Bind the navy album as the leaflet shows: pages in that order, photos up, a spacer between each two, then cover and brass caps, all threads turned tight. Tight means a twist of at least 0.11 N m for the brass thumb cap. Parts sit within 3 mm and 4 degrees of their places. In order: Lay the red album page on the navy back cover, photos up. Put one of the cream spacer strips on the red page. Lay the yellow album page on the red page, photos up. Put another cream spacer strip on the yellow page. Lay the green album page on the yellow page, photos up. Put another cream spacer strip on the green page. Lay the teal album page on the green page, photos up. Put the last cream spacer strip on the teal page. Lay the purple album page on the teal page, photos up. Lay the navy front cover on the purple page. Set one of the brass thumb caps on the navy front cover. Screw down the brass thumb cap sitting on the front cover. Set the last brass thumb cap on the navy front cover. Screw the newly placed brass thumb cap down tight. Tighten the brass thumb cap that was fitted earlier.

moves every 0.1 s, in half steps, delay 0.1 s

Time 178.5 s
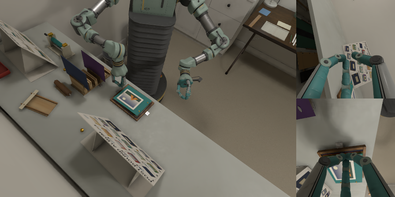C555 R489730429512598482597491521000t500492647i507503647m494504647e428672486 L583717404490508401512401491011t500525646i507497646m493497646e645687498

Rt500504498
R500494502
hold
hold
hold
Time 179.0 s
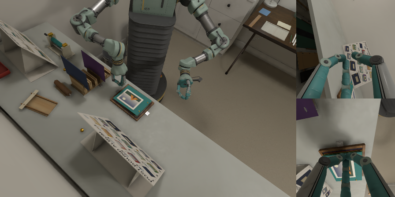C555 R489728429512598482597491521000t500492646i507503647m494504647e428670486 L583717404490508401512401491011t500525646i507497646m493497646e645687498

R508494494
R519490483
R536484462500502498500
R553478442502502496500i495497497m505498497
R568476425500504494500
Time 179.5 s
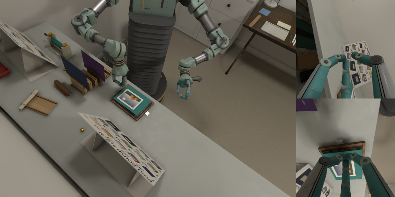C555 R491727427513598482598491520000t500492646i507503647m494504647e431670484 L583717404490508401512401491011t500525646i507497646m493497646e645687498

R578474414500504492500
R582480408496504492500
R585482404494502492500
R587492406492500492500
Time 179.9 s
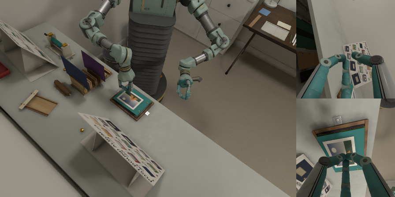C555 R502724414516597482598488518000t500492646i507503647m494504647e445668476 L583717404490508401512401491011t500525646i507497646m493497646e645687498

R586502410488498491500
R582512422486498491500
R571522435486496493500
R552528456488496495500
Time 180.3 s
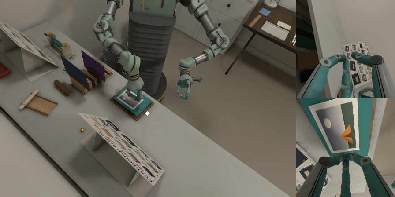C555 R514723401520596479597484519000t500492646i507503647m494504647e464667471 L583717404490508401512401491011t500525646i507497646m493497646e645687498

R533530474
R517526489
R506520496496500500500
hold
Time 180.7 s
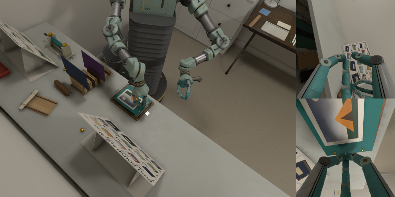C555 R523728393522594475596483522000t500492646i507503647m494504647e475669470 L583717404490508401512401491011t500525646i507497646m493497646e645687498

hold
R500498504
hold
hold
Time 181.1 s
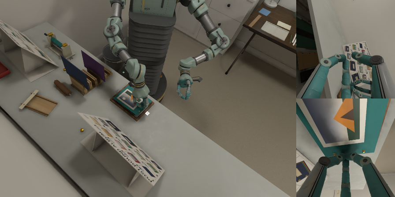C555 R523730393522594473596483522000t500492646i507503647m494504647e475670470 L583717404490508401512401491011t500525646i507497646m493497646e645687498

hold
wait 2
R496496506
hold
R494496506
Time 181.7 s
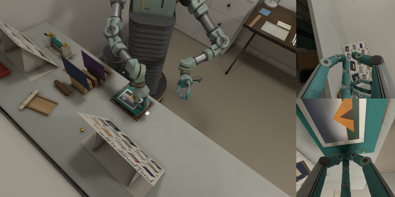C555 R524730393522594473596483522000t500492646i507503647m494504647e475670470 L583717404490508401512401491011t500525646i507497646m493497646e645687498

hold
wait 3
R498498504
R498500504
R498504504
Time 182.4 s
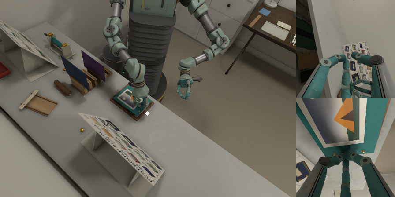C555 R523730393522594473596483522000t500492646i507503647m494504647e475670470 L583717404490508401512401491011t500525646i507497646m493497646e645687498

R500506504500500498500
R500508504
R498508504
R498508504m504498498
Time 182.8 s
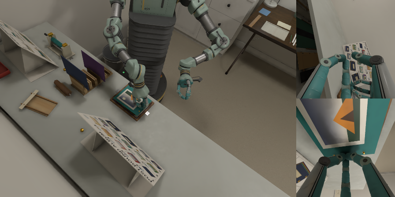C555 R523731393523594473596483522000t500492646i507503647m494504647e475671470 L583717404490508401512401491011t500525646i507497646m493497646e645687498

R498512504t500508497i491494495m509495495
R498514504t500512494i486491491m515492491
R498498504t500512494i485491491m515491490
hold
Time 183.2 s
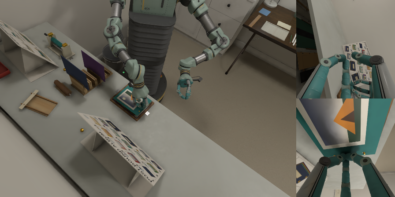C555 R523731393523594473596483522000t500494646i506504646m494504647e475671470 L583717405490508401512401491011t500525646i507497646m493497646e645687498

hold
Rt500512494m515491490
hold
Ri485491491m516490490
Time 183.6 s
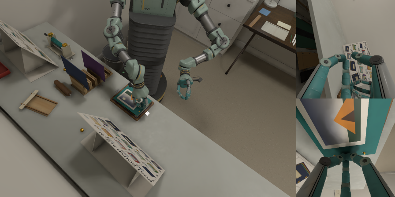C555 R523731393523594473596483522000t500494646i506504646m494504647e475671470 L583717404490508401512401491011t500525646i507497646m493497646e645687498

R500498506
R500498508
hold
R500498506t500511494i486492491m514491491
R500498506t500512494i485491490m516490490
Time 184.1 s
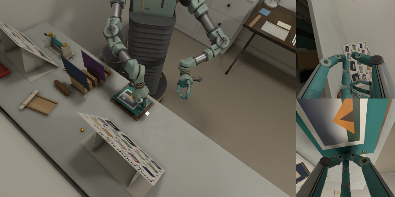C555 R523732393523594474596483522000t500494647i506504647m495504647e475671470 L583717404490508401512401491011t500525646i507497646m493497646e645687498

R500498508
hold
hold
hold
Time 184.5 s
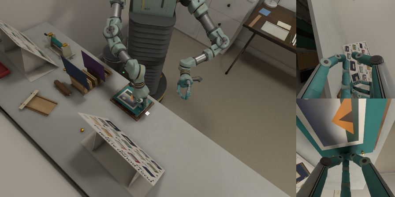C555 R524732393523594473596483522000t500494647i506504647m495504647e474672471 L583717404490508401512401491011t500525646i507497646m493497646e645687498

Rt500507496i491495495m509494494
Rt500504498i495497497m506497497
hold
Ri495497497m506497497
R496496502
R494492498
R490490494t500504498
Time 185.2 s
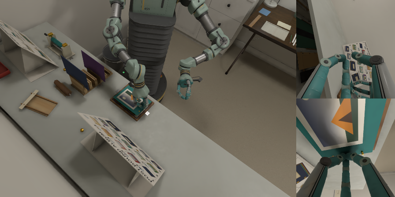C555 R524732394523594474596483522000t500493647i507504647m494504648e474672471 L583717404490508401512401491011t500525646i507497646m493497646e645687498

R486492491
R484494491
hold
Rt500505497i493496496m507496496
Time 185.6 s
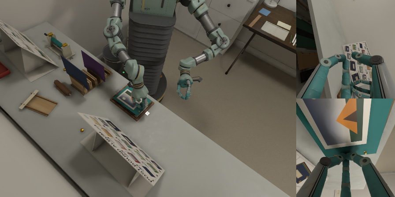C555 R522731392523594474596483522000t500493647i507504647m494504648e475671470 L583717404490508401512401491011t500525646i507497646m493497646e645687498

Rt500509495i489494493m511493492
Rt500511494i487492491m514492491
Rt500512494i485491491m515491490
R498496504i485491491m515491490
Rt500513494m516490490
R498500504i485491490
R498502504t500507497i492495495m509494495
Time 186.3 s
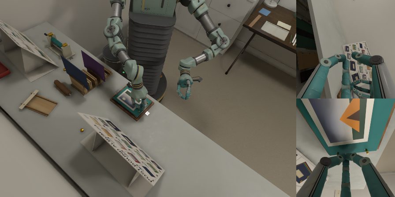C555 R521731391523594474596483522000t500494647i506504647m495504647e476670470 L583717404490508401512401491011t500525646i507497646m493497646e645687498

R500506504t500504498i495497497m505497497
R500506504t500503497i495498497
R500506506
R498506506
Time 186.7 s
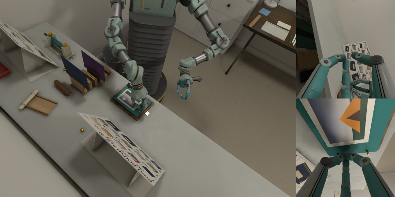C555 R522732391523594474596483522000t500493647i507504647m494504648e476671470 L583717404490508401512401491011t500525646i507497646m493497646e645687498

R498506506
R498506506i495497497
hold
hold
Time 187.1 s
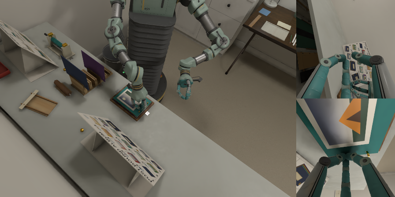C555 R522733391523594473596483522000t500493647i507504647m494504648e477671470 L583717404490508401512401491011t500525646i507497646m493497646e645687498

R498498504
Rt500507497i491495495m509495494
Rt500511495i487493492m514492491
Rt500512494i486492491m515491490
R498494504t500509495i488493492m512492492
R498486506t500498498i499499496m501499496
R498472506t500485500i512507499m488506499
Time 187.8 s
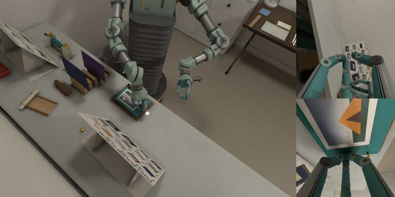C555 R522734391523594474596483522000t500494646i506504647m495504647e477672470 L583717404490508401512401491011t500525646i507497646m493497646e645687498

R494454506t500484500i517510501m482510500
R486436505500502500500t500482501i516509502
R470424505502504502500i510506501
R448416506506508502500
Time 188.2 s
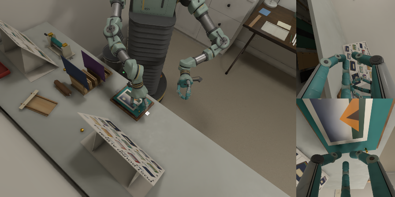C555 R521729391523594473596483522029t500478646i520511647m481511646e475669470 L583717404490508401512401491011t500525646i507497646m493497646e645687498

R422416506510512504500
R401414509512514507500
R387416511514516507500
R379416514514516507500
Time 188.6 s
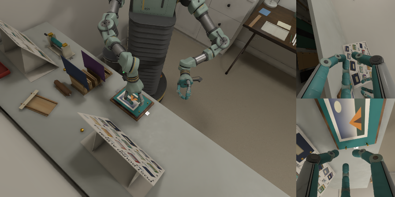C555 R512717392519595476597484516039t500472647i524514646m477514647e467661469 L583717404490508401512401491011t500525646i507497646m493497646e645687498

R375418518514518507500
R373420522512518507500
R373422524512518507500
R371426526512518507500
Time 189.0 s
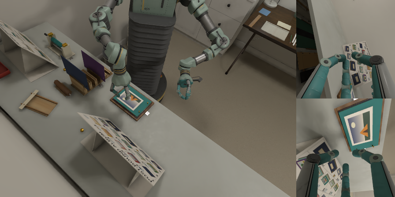C555 R493704393514597481599487506039t500472647i524514646m476514647e457652470 L583717404490508401512401491011t500525646i507497646m493497646e645687498

R372428530512518507500
R370432534512518507500
R372434538510516506500
R370440542510516506500
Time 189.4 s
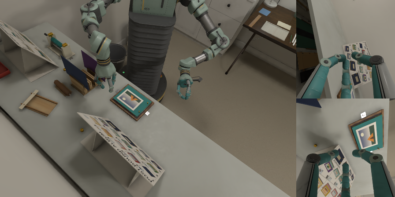C555 R473693397509599486599490496039t500472647i524514646m476514647e447644473 L583717404490508401512401491011t500525646i507497646m493497646e645687498

R370444546510516506500
R367452550510518504500
R367458552508518504500
R367466556508518504500
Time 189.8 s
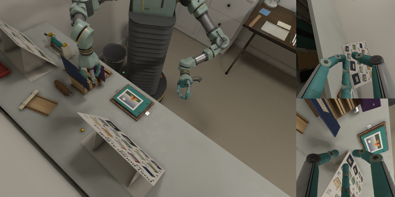C555 R453685403505599490599494487039t500472647i524514646m476514647e437637478 L583717404490508401512401491011t500525646i507497646m493497646e645687498

R367474560508516504500
R369482566508518504500
R369490568506518502500
R371500570506518502500
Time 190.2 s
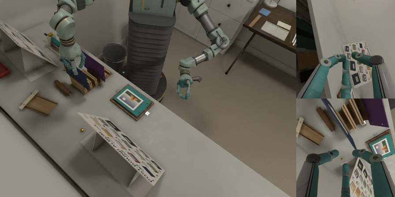C555 R432681412502600494597496477039t500472647i524514646m476514647e426634485 L583717404490508401512401491011t500525646i507497646m493497646e645687498

R372510572506516502500
R374520574506516502500
R378530576506516502500
R384538577504516500500
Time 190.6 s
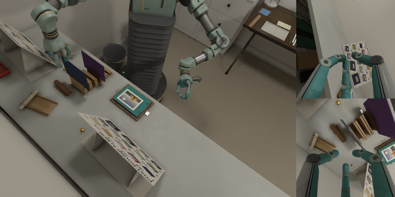C555 R414681421501600496595498470039t500472647i524514646m476514647e416634494 L583717404490508401512401491011t500525646i507497646m493497646e645687498

R394542573504516500500
R409540564504514500500
R432534549
R454524534502506502500
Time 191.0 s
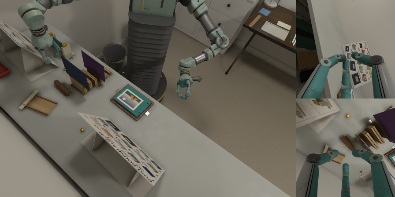C555 R394688433501600499592499461039t500472647i524514646m476514647e407638503 L583717404490508401512401491011t500525646i507497646m493497646e645687498

R477512521
R491502512
hold
hold
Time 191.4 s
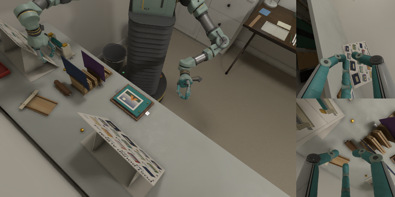C555 R388692437500600500591500458039t500472647i524514646m476514647e405640506 L583717404490508401512401491011t500525646i507497646m493497646e645687498

hold
hold
hold
R506496502
R508496500
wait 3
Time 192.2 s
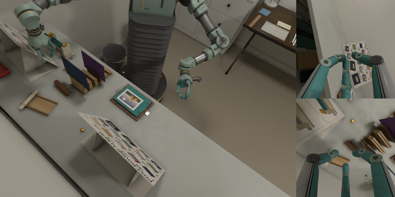C555 R389691437500600500591500458039t500472647i524514646m476514647e405640506 L583717404490508401512401491011t500525646i507497646m493497646e645687498

hold
B501499500
B507496502
B517489505
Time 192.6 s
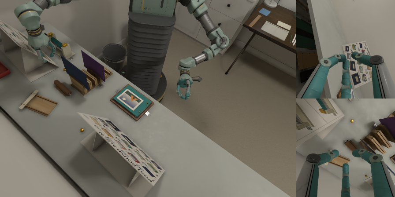C555 R389691437500600500591500458039t500472647i524514646m476514647e405640506 L583717404490508401512401491011t500525646i507497646m493497646e645687498

B529482508
B539476510
B546472511
B550469512
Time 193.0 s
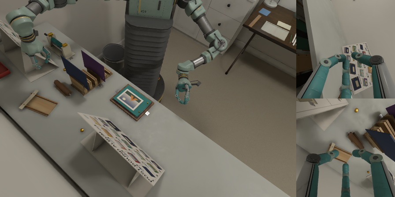C555 R386691424499600499592500460039t500472647i524514646m476514647e400640492 L580717396492508401513401491011t500525646i507497646m493497646e639687489

B549470513
B545473512
B537477510
B528483507
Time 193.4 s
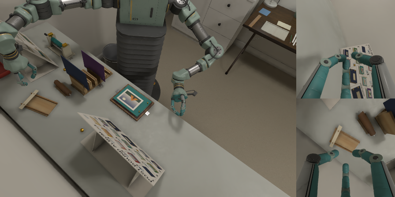C555 R376692396500600500593500464039t500472647i524514646m476514647e390640469 L572717375496508400513401491011t500525646i507497646m493497646e630687474

B516490504
hold
hold
hold
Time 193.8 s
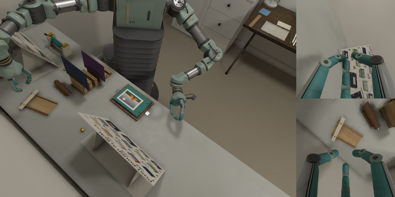C555 R375692389500600500594500465039t500472647i524514646m476514647e386639460 L571717370497508400513401492011t500525646i507497646m493497646e627687468

hold
hold
hold
hold
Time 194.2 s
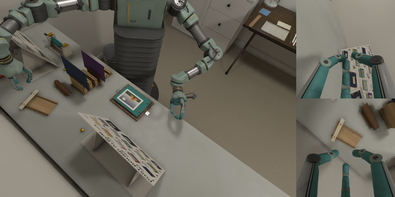C555 R375691389500600500593500465039t500472647i524514646m476514647e387640459 L571717370497508400513401492011t500525646i507497646m493497646e626687468

hold
hold
hold
hold
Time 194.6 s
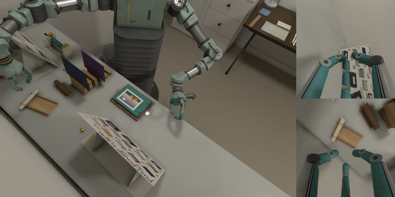C555 R375691389500600500594500465039t500472647i524514646m476514647e386640459 L571717370497508400513401492011t500525646i507497646m493497646e626687467

hold
hold
R498510506
R493526512
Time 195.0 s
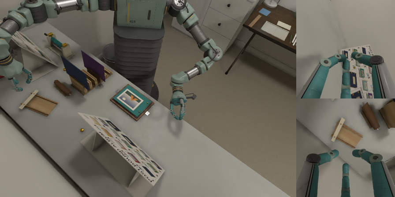C555 R375692389500600500594500465039t500472647i524514646m476514647e386640459 L571717370497508400513401492011t500525646i507497646m493497646e626687467

R483556519502500498500
R475582525
R465606530
R458620534
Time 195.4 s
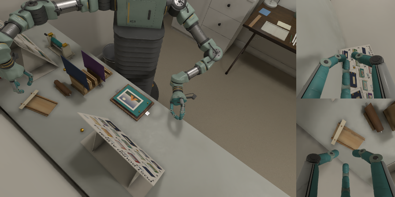C555 R372700392501600501594500465039t500472647i524514646m476514647e385643461 L571717370497508400513401492011t500525646i507497646m493497646e626687467

R460620538
R462612538
R470590533498500502500
R479566525
